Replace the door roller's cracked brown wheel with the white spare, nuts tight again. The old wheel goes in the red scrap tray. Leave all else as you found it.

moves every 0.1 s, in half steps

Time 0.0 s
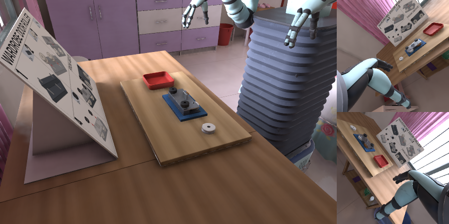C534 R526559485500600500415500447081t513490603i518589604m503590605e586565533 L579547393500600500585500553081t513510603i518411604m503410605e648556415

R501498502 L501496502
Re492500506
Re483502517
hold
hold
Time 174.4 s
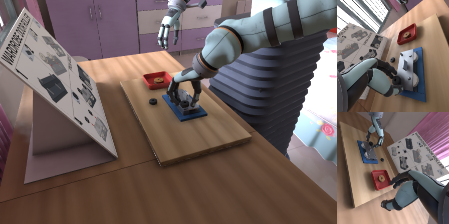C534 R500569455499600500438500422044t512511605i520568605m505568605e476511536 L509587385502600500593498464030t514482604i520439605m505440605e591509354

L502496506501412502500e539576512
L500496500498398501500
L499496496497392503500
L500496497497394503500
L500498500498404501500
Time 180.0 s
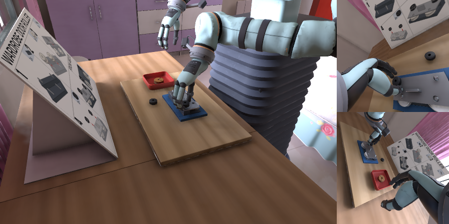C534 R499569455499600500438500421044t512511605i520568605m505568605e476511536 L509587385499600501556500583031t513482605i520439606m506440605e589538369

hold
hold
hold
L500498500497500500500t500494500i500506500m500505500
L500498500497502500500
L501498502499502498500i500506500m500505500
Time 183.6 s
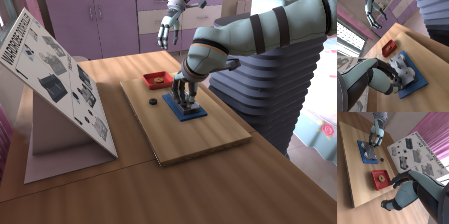C534 R499569454499600500438500422044t512511605i520568605m505568605e476511536 L509587385501600499560498420021t514478605i521444606m505444605e586515358

L503496500500406500500t500505500i500495500m500496500
L504496502501416502500t499504500m500496500
L504496505501426502500e516494492
L504498507503424500500e538556502
L501498504500408500500e538584515
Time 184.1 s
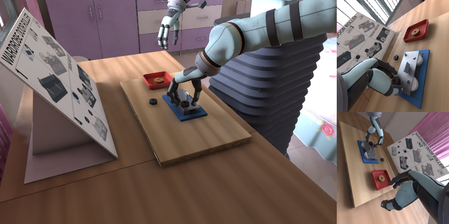C534 R499569455499600500438500421044t512511605i520568605m505568605e476511536 L509587386502600501599498486030t513482605i521440606m505440605e593512354

L500496497497396503500
L499494496497390503500
L499496498498396501500
L500500500497408500500
L503500500496428498500e463544540
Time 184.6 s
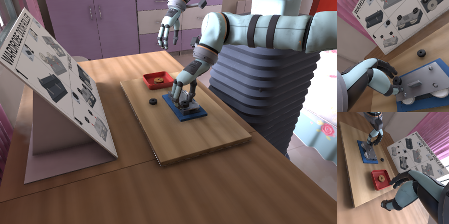C534 R499569455499600500438500421044t512511605i520568605m505568605e476511536 L509587385500600502570498571030t513482605i521440606m505440605e592531363

L504500502496452498500
L503500500497472500500
hold
L503498500499496498500
hold
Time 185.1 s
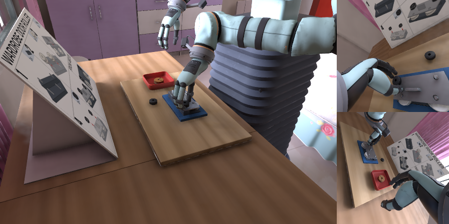C534 R500569455499600500438500421044t512511605i520568605m505568605e476511536 L509587385500600501556499583030t513482605i521440606m505440605e588536368

hold
Lt500493500i499506500m500505500
L501496502497502500500
Lt500493500i500507500m500505500
Li500507500m500505500
Lt500500499i500503500m500505500
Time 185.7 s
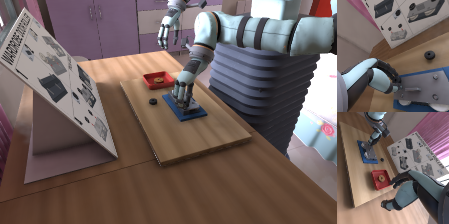C534 R499569455499600500438500422044t512511605i520568605m505568605e476511536 L509587385500600500557500582018t513476605i520446606m505445606e587536368

L502498499500502500500t500495499i499503499m500501500
L503498500500504500500t500488497i499505498m500503498
L501496502500506500500t501481494i499508497m500505497
L501496502500522500500t501481494i499509497m500507497
L503496500500544500500
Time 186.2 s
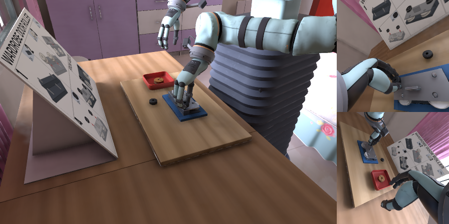C534 R499569455499600500438500421044t512511605i520568605m505568605e476511536 L509587385500600500564500577016t513475605i520448606m505446605e589534366

L503496500500572500500e530452458
L502498499501594502500
L503498500503606500500
L503498500502606499500
L503498500501592502500e485424476
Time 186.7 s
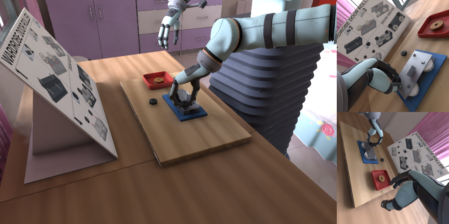C534 R500569454499600500438500422044t512511605i520568605m505568605e476511536 L509587386501600499600499503015t513475605i520448605m505446605e595519356

L503496500503576500500
L502496499502570499500
L499498496500566500500e474482503
L499496498500566500500
L501496502501570502500
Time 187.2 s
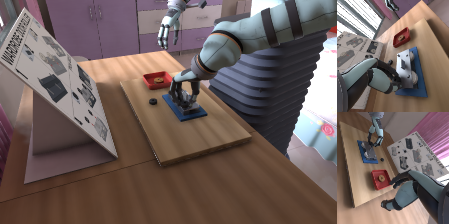C534 R500569455499600500438500422044t512511605i520568605m505568605e476511536 L509587385500600499580499439015t514475605i521448606m505446605e589509354

L500498500503582500500
L500498500502596499500
L500496503503570500500
L501496504501528502500
L501496504500506500500
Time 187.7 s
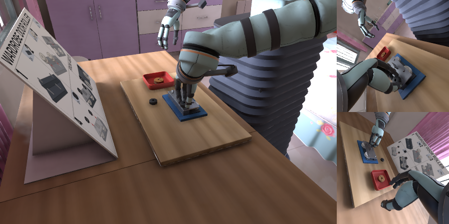C534 R499569454499600500438500421044t512511605i520568605m505568605e476511536 L509587385499600500530501405015t514474605i521447606m505446605e582517360

hold
hold
L500498503499498498500t500486495i498508497
L498498501499494498500t500494498i499503499m500503499
L498496501499474498500t500501500i500499500m500499500
